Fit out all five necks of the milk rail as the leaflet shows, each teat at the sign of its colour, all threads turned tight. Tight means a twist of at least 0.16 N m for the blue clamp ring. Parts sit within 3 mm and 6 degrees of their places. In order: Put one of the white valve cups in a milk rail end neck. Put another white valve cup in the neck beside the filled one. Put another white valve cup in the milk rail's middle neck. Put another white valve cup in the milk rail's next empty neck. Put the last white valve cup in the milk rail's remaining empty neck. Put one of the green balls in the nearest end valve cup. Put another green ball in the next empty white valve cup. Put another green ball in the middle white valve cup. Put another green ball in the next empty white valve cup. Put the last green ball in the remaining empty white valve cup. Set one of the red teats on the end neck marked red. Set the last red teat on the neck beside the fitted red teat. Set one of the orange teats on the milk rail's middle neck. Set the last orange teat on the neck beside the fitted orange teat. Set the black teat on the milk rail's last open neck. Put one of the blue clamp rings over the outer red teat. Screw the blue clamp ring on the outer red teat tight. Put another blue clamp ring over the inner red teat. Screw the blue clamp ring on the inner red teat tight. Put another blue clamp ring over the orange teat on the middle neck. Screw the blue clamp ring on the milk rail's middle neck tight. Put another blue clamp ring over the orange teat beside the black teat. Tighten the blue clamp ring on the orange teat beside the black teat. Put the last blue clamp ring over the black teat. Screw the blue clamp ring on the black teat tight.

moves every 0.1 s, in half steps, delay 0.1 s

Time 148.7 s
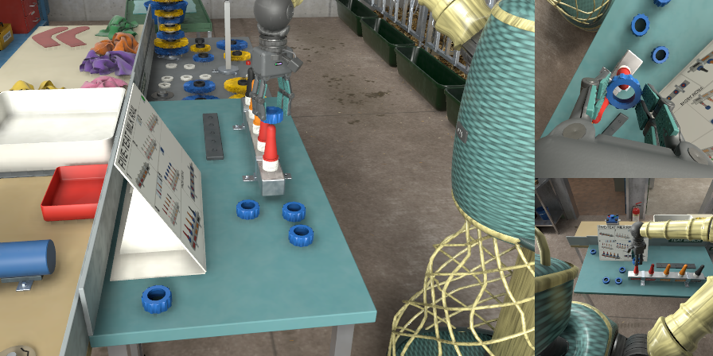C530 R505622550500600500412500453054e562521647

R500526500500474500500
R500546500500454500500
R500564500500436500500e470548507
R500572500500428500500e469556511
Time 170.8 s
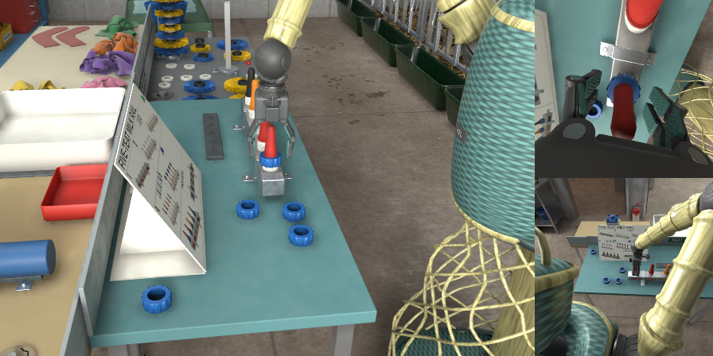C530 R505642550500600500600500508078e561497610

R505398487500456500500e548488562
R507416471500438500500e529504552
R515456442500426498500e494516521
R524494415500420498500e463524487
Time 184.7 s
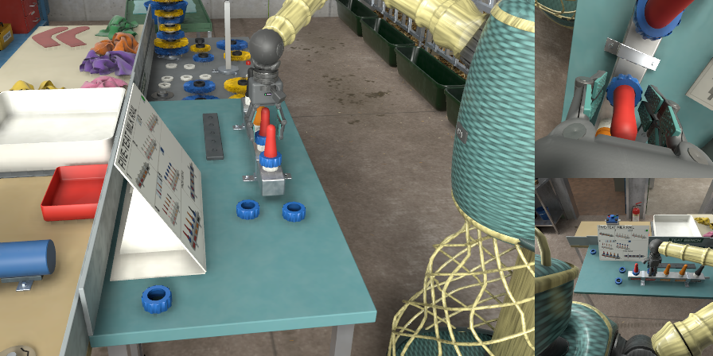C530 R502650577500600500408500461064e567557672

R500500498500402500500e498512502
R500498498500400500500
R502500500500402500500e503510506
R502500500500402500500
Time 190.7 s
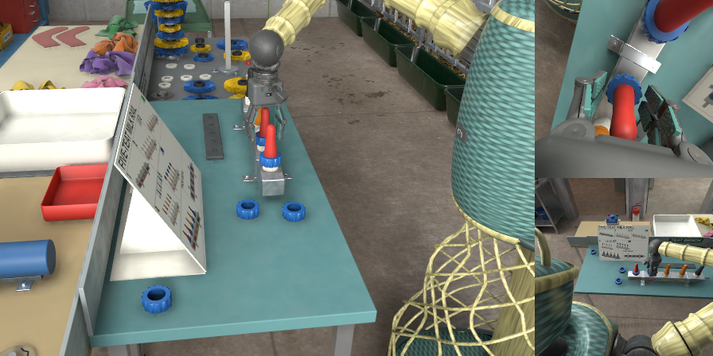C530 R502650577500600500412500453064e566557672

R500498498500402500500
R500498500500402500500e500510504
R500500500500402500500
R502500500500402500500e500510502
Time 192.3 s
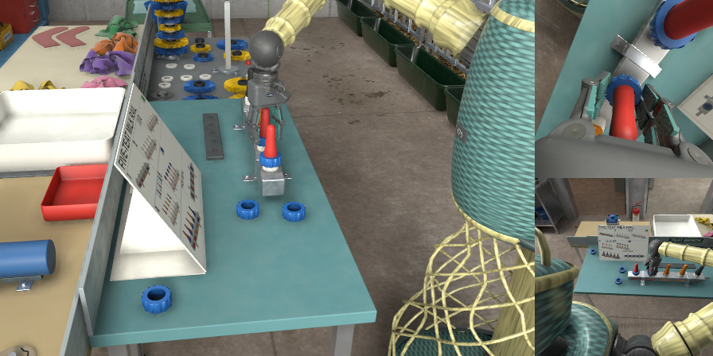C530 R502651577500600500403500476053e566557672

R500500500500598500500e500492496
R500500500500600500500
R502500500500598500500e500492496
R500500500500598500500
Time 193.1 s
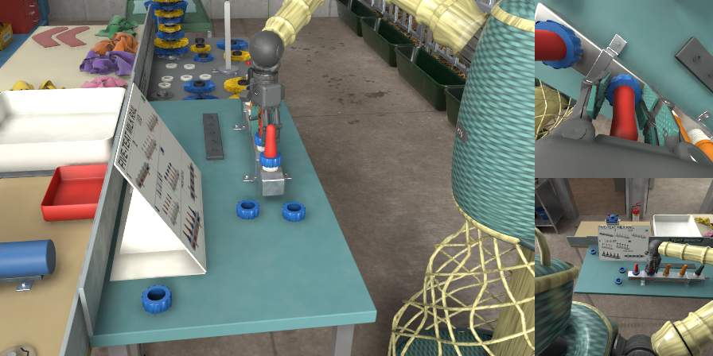C530 R502651577500600500480500598053e566552670

R500500500500598500500e499490494
R500500500500598500500
R500500500500600500500e499488494
R500500500500598500500
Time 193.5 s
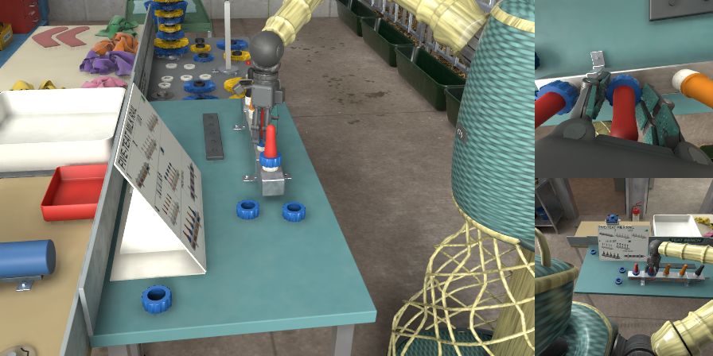C530 R502651577500600500545500590053e566549668

R500500500500600500500e499488494
R500500498500600500500
R500500500500598500500e499488494
R500500500500598498500
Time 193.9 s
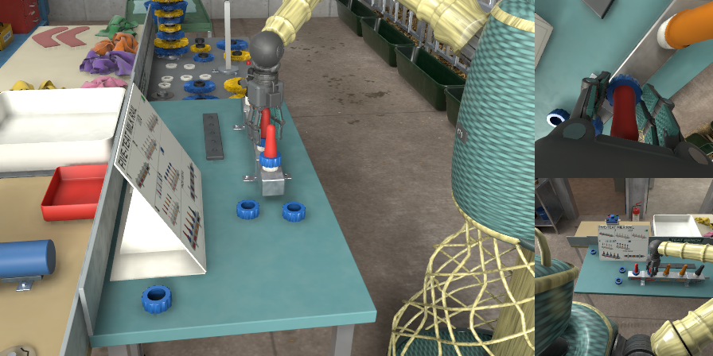C530 R502651577500600500594500534053e566546667

R500500500500590500510e499486492
R500500500502554500500
R500498500500512498500
R500498498500462500500e500508504
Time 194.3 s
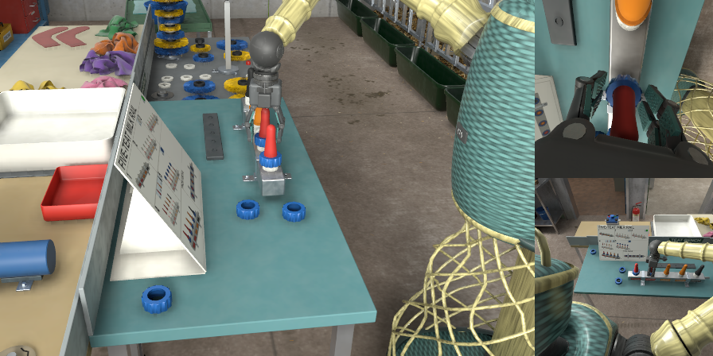C530 R502651577500600500600500493063e566544666

R502500498500420500500
R502500498500404500500e499518508
R500500498500402500500
R500500500500402500500e501518508
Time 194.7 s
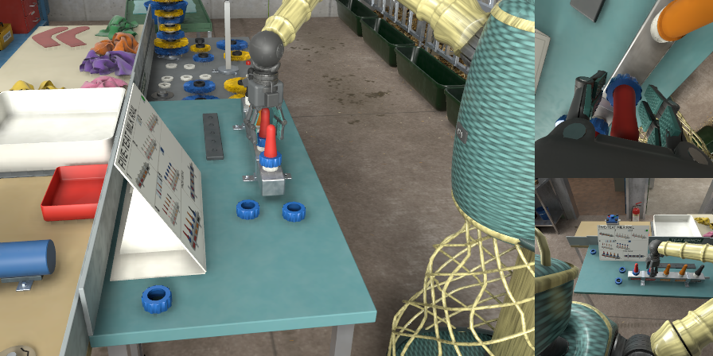C530 R502651577500600500582500557063e566547667

R500498500500402500500
R502500500500402500500e501516508
R500500498500400500500
R500500498500400500500e501514506
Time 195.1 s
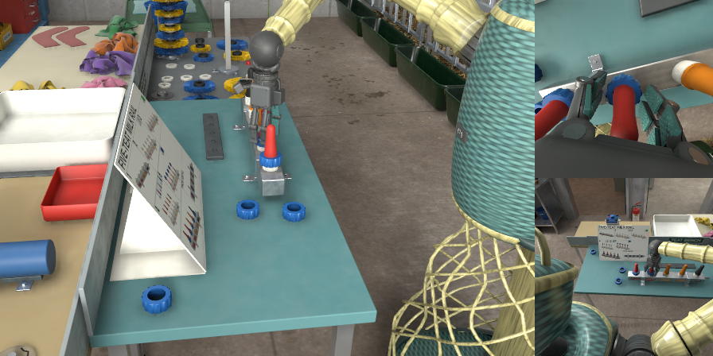C530 R502651577500600500521500598063e566550669

R500500500500402500500
R502500500500402500500e501514506
R500498498500402500500
R500500500500400500500e501514506
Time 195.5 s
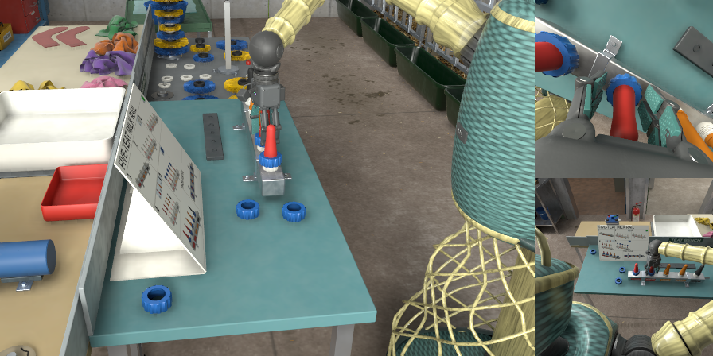C530 R502651577500600500448500585063e566553670

R500500500500400500500
R502500500500402500500e503512508
R500498498500402500500
R500500498500402500500e501514506
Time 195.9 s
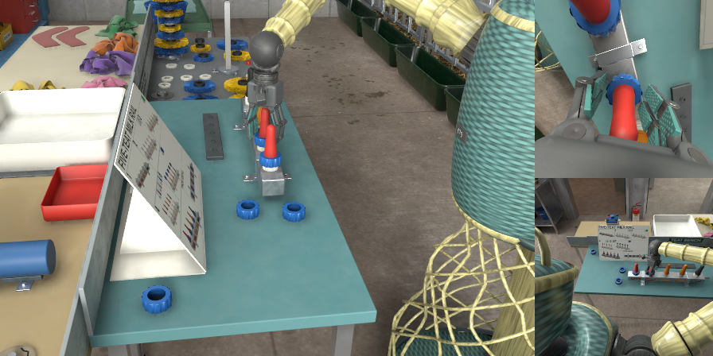C530 R502651577500600500403500526063e566555671

R500498498500402500500
R502500500500400500500
R500500498500402500500e500510504
R500500498500402500500
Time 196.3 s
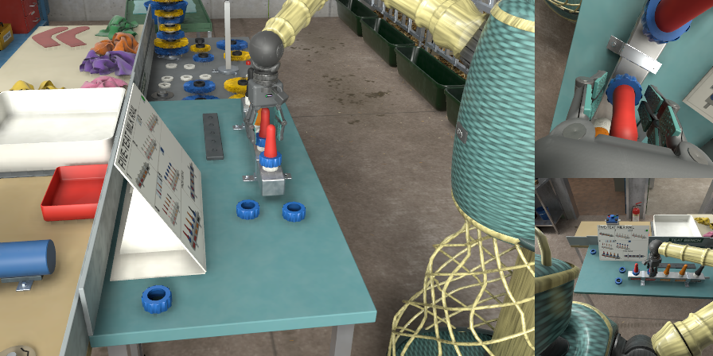C530 R502651577500600500412500453063e566557672

R500500500500400500500e503512508
R500498500498400500500
R502500500500402500500e503510506
R500500498500404500500
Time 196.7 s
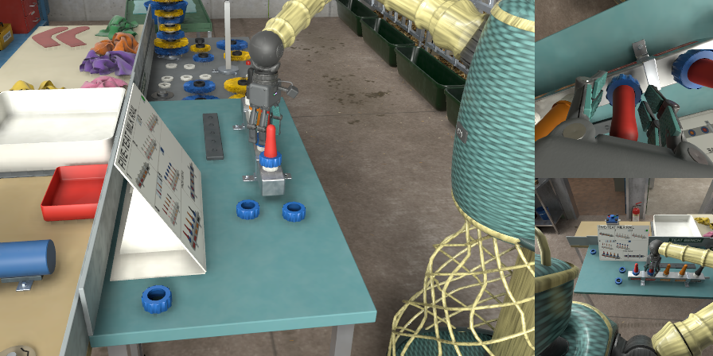C530 R502651577500600500469500405063e566560673

R500500498500410500500
R500498500500444500500e500506502
hold
hold
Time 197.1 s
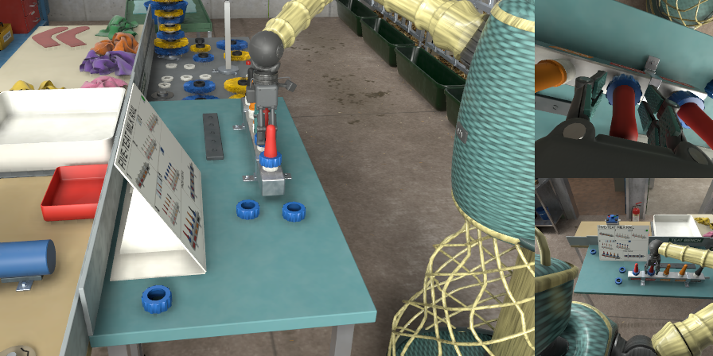C530 R502651577500600500512500401063e566561673

hold
R500500498500500500486
R502500498500506500500
R502500498500540500500
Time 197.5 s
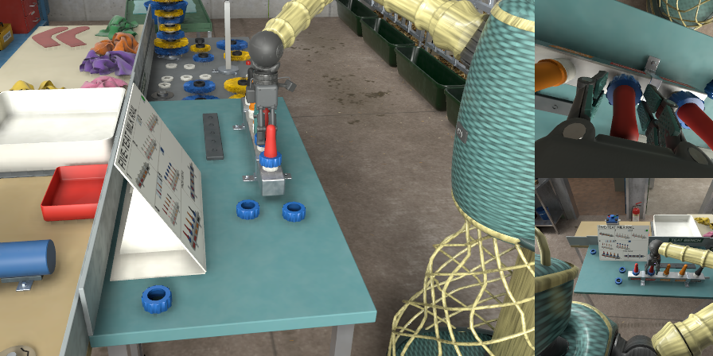C530 R502651577500600500510500401053e566561673

R500500500500578500500e502494500
R500500500500594500500
R500500500500598500495e500494498
R500500500500600500500
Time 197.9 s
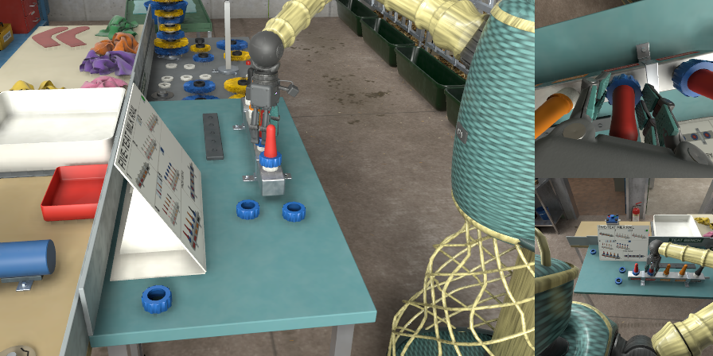C530 R502651577500600500447500415053e566559672

R500500500500600500500e500494496
R500500500502598500500
R500500500502598500500e498492496
R500500500500598500500
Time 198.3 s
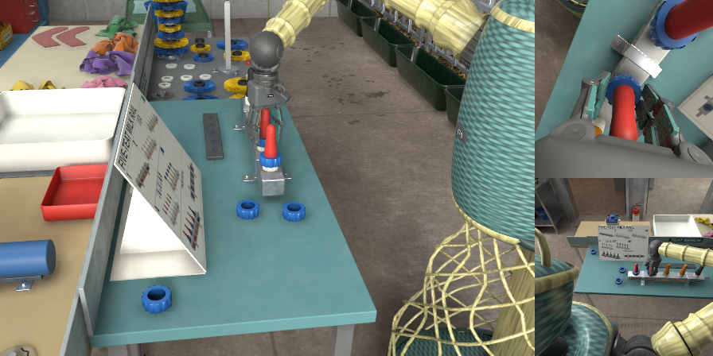C530 R502651577500600500403500475053e566557672

R500500500500600500500e500490496
R500500500502600498500
R500500500502598498500e498492496
R500500498500598500500
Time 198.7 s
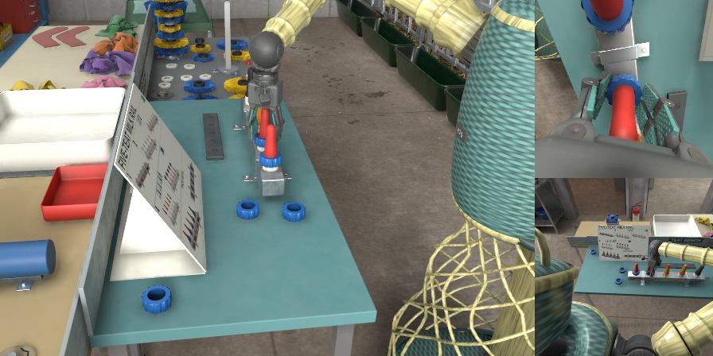C530 R502651577500600500413500549053e566555671

R500500500500598500500e500490496
R500500500500600500500
R500500500500598500500e500490496
R500500500500598498500
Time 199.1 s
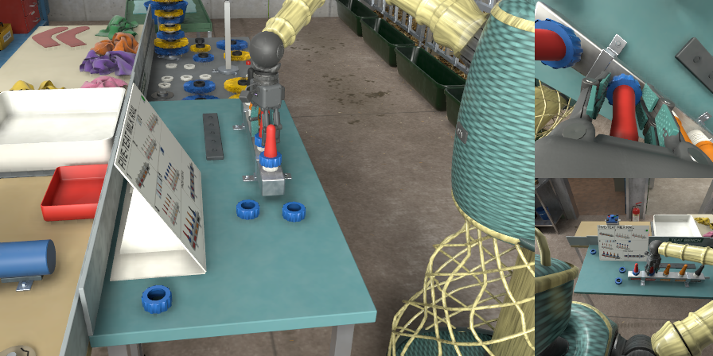C530 R502651577500600500470500595053e566552670

R500500500500600500500e500490496
R500500500500598500500
R500500500500598500500e499490494
R500500500500598500500
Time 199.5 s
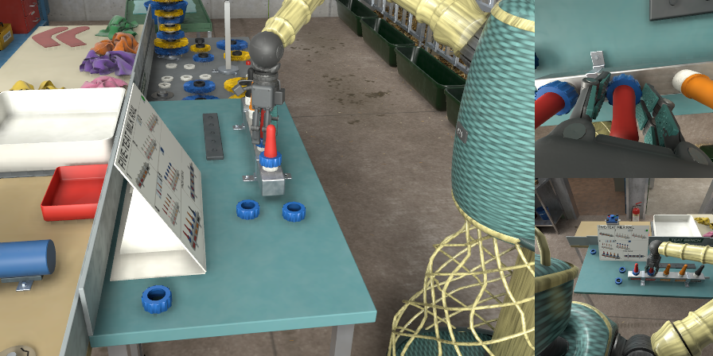C530 R502651577500600500545500590053e566550669

R500500500500598500500e499488494
R500500498500598500500e497490494
R500500500500600500500
R500500500500600500500e499484490
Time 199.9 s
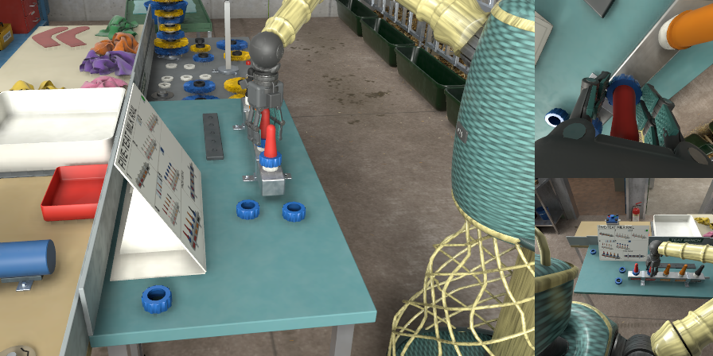C530 R502651577500600500594500535054e566546667

R500500500502592500500
R500500500500560498500e497494494
hold
hold
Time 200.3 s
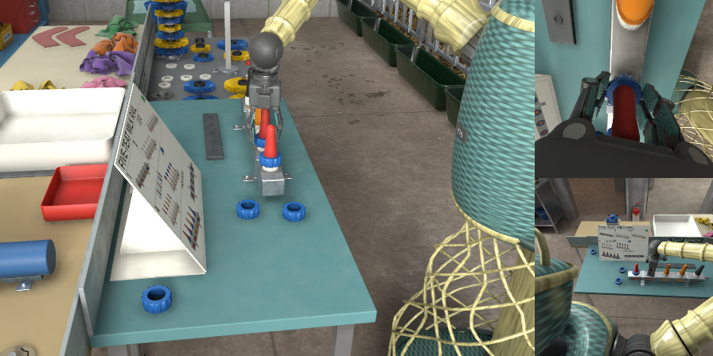C530 R502652577500600500600500493054e566545666

R502500498500502500504
hold
R502500498500502500524
hold
hold
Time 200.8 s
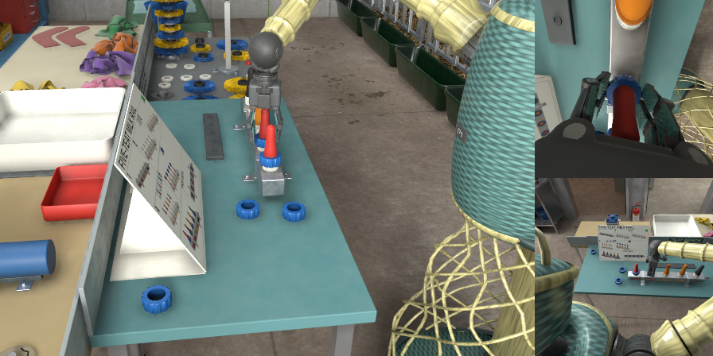C530 R502652577500600500600500492065e566545666

R500498500
R500496500
R500482498
R500462498
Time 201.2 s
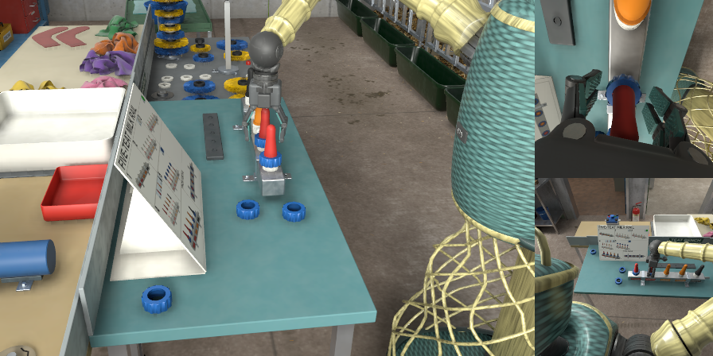C530 R502650577500600500600500492078e566544666

R500428498500494502500e522478504
R502404498502486502500e529474507
R505404486502478500500e522470502
R509418467500470498500e507470487
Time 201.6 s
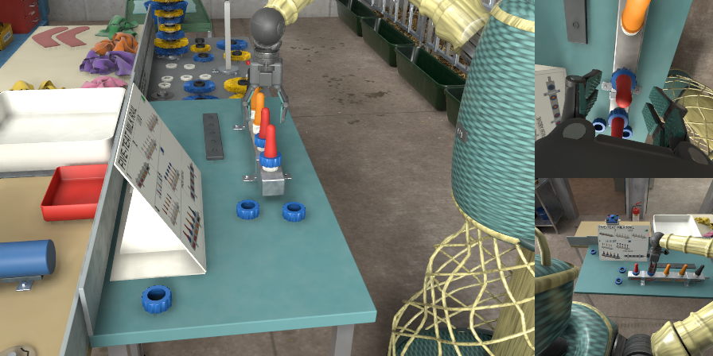C530 R502632576499600500600501502078e571538667

R518442432500464498500e483468467
R529464401500460500500e459466448
R536486384500456500500e446468435
R535502380500456500500e437474425
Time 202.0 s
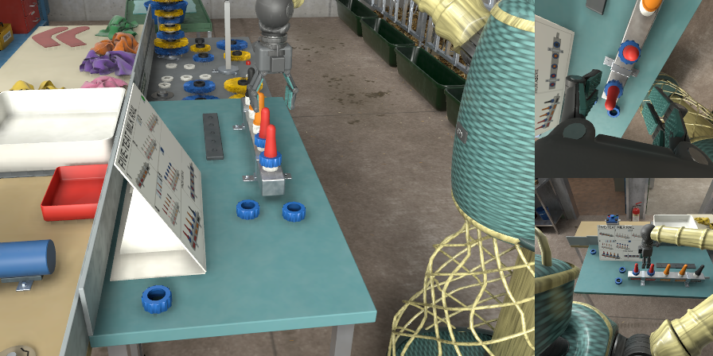C530 R508623556500600500595500532078e564531657

R535518382500458498500e432486420
R533530384498458498500e430494418
R530550395498456500500e428508420
R528570409498456500500e429522424
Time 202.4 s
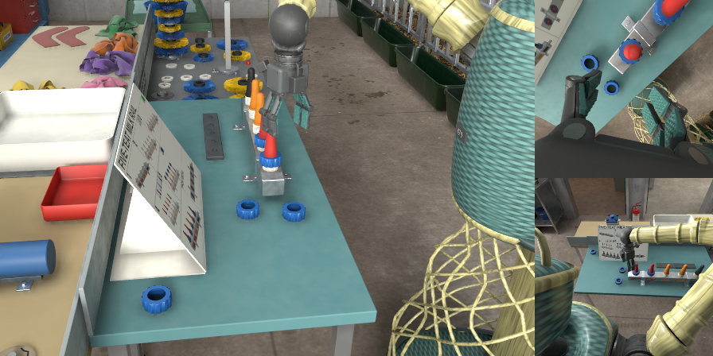C530 R515629532500600501579500561078e549529638

R523592428498458500500e431540432
R517604446498460500500e437552444
R511604467498466500500e448554459
R504590484498474500500e461550473
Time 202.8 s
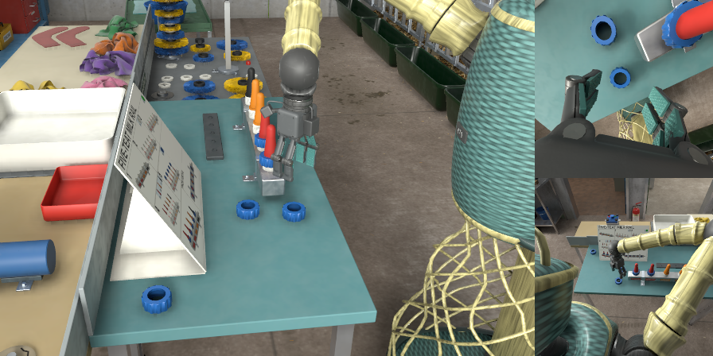C530 R519650519500600501558499582078e535538625

R503566494498484500500e474538484
R502542498498492500500e485524493
R500522498e494514497
R500510498
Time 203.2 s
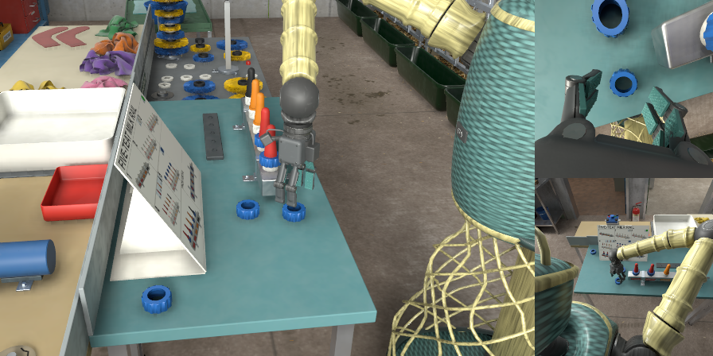C530 R519661518500600500551500586078e531544622

hold
hold
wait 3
R502512500
R502526500
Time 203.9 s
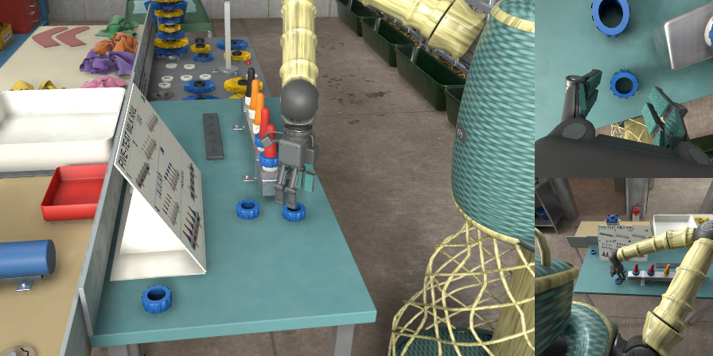C530 R519662518500600500551500586078e531545622

R500536500e487522491
R500536500e487524493
R500528500e491516493
R500516500500500500472e495508494
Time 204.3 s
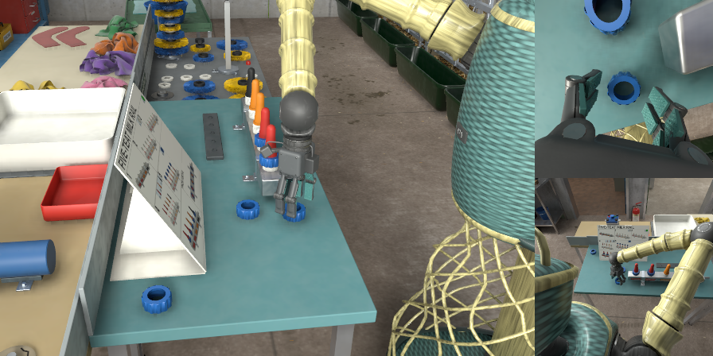C530 R519669518500600500551500586078e528549620

R500506498e498504498
Re498502500
R500500500
hold
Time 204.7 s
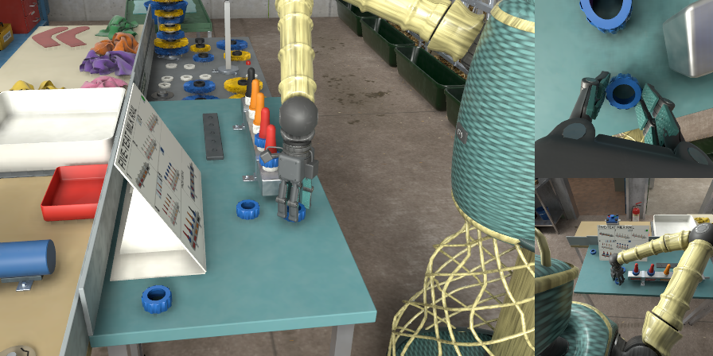C530 R519671518500600500551500586054e528550620

hold
R500482500500498500494
R500458500500494500500
R500422502500484500500e526462524
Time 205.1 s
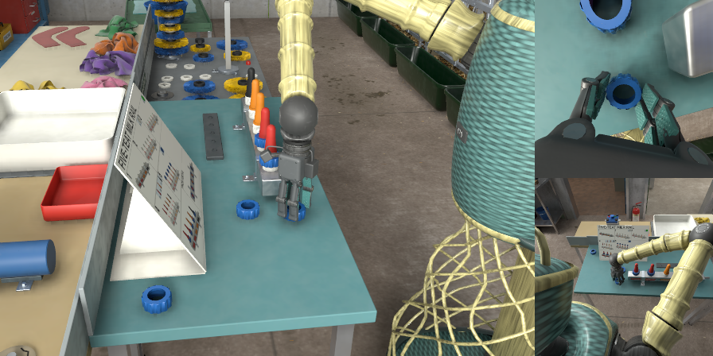C530 R519666518500600500549500587054e529547621

R499394508500472500500e538456537
R497380516500458500500e546452544
R494376523500444500500e549460552
R491378537502432500500e552474563
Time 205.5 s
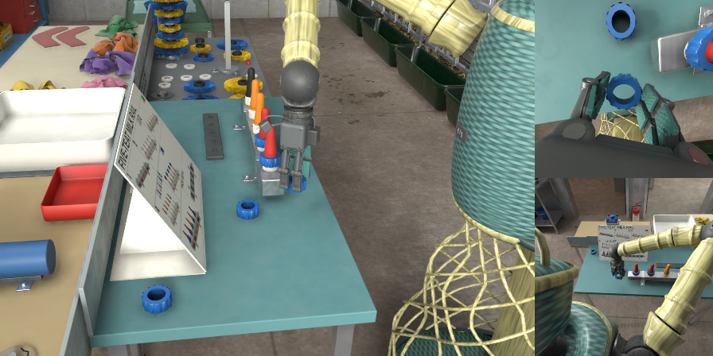C530 R519644521500600499525501597054e539537631

R487388553502424500500e553490571
R479408578500422498500e560504585
R475426597500422498500e565516592
R472452611502422500500e563536595
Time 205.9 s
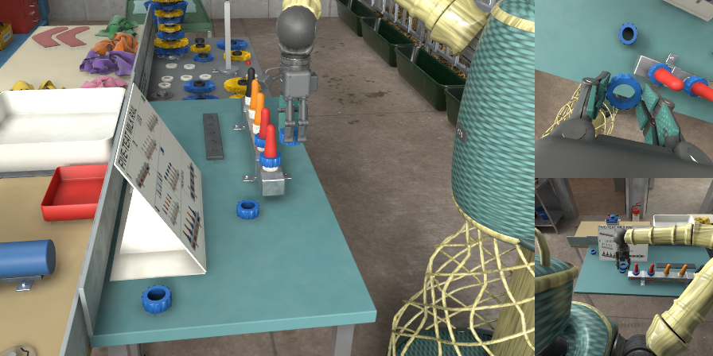C530 R515622535500600499469501595054e553537650

R471472617502424500500e560546589
R469482619502424500500e564548584
R469484619502424502500e565548576
R471484619502424500500e565546568
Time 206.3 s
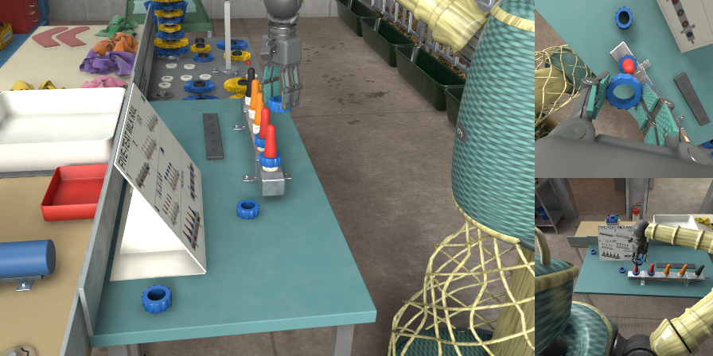C530 R509615560500600499422501562054e567548669

R471484619502426500500e562544561
R469488621502428500500e561544557
R469496623502432500500e559542549
R474514609502444500500e550540540
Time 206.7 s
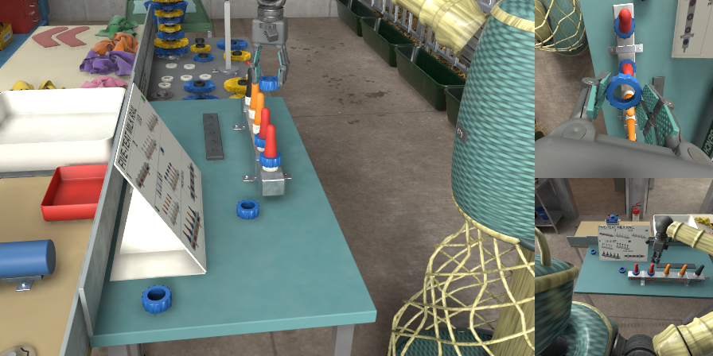C530 R502612587500600499401501511054e581558681

R478534588502458502500e539538531
R485542558502474502500e524530520
R492540527502486500500
R499528506
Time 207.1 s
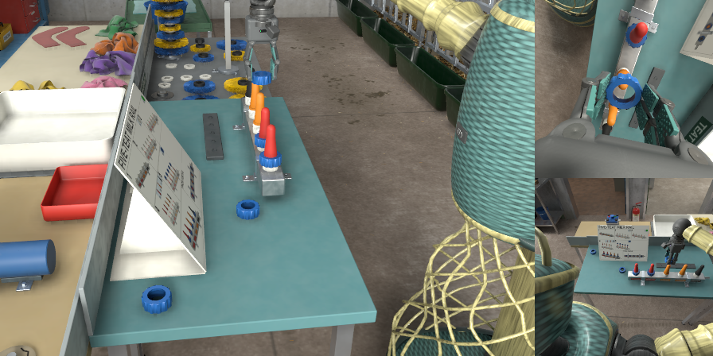C530 R498619604500600499401500484054e586564686

R500514500
hold
hold
hold
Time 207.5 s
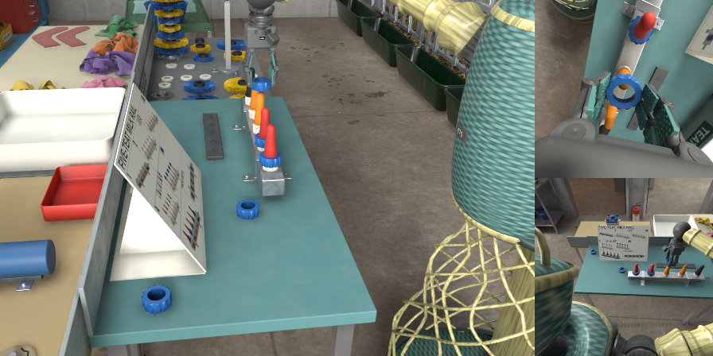C530 R498622604500600500402500482054e586565686

hold
hold
R500510498500488500500
R500526498500472500500
R500548500500454500500
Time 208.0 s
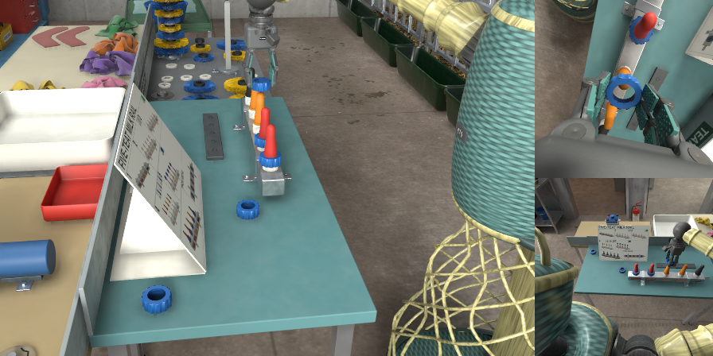C530 R498623604500600500403500476054e586565686

R500562500500436502500e498526504
R500570500500428502500e496532504
R500568498500426500500e494526503
R500556498498426500500e496516500
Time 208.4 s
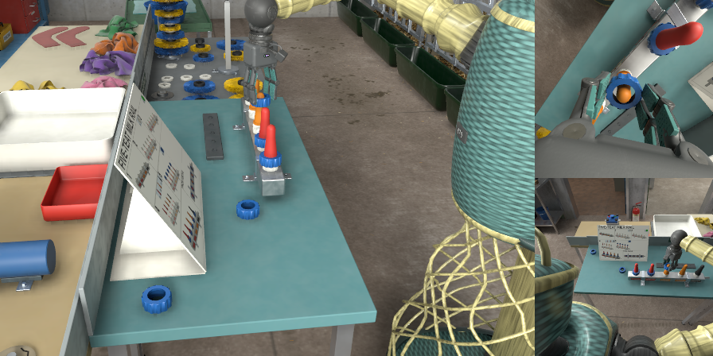C530 R498638604500600500426500433054e585571686

R502542498498426500500e498518502
R502532500500426500500
R500524500500434502500
R500516498500452500500
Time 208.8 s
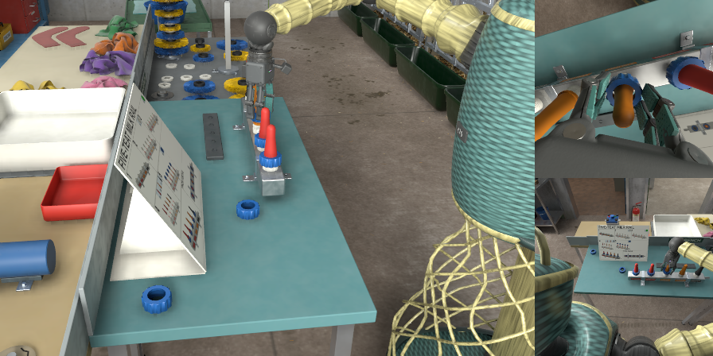C530 R498647604500600500473500404054e584574687

R502508498500468500500
R500502498500484500500
hold
hold
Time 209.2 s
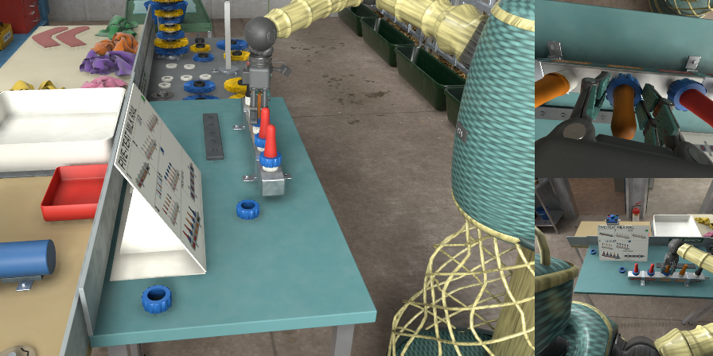C530 R498649604500600500494500400054e584574686

R502502498
R502504498500508500500
R500504500500542500500e500506500
R500500500500578500500
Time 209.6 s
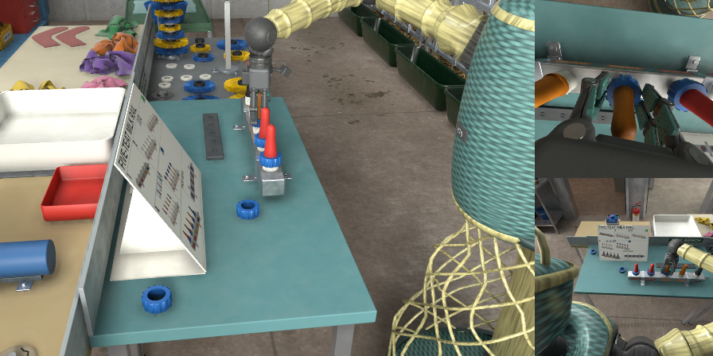C530 R498649604500600500487500401054e584574686

R500500500500594500500
R500500500500598500500e500500500
R500500500502598500500
R500500500502598500500
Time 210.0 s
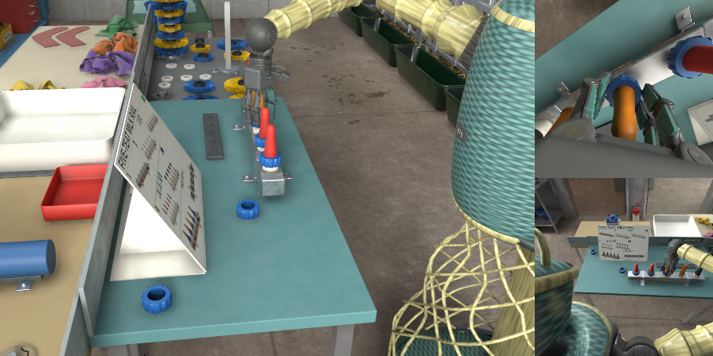C530 R498649604500600500425500434053e584574686

R500500500500600500500e500502500
R500500500502598500500
R500500500502600500500
R500500500500598500500e500496498
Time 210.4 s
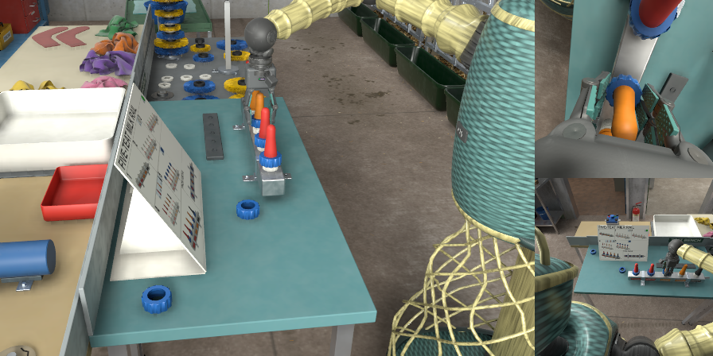C530 R498650604500600500401500513053e584573686

R502500500500598500500
R502500500500600500500e500504500
R502500500500598498500
R502500500500598498500
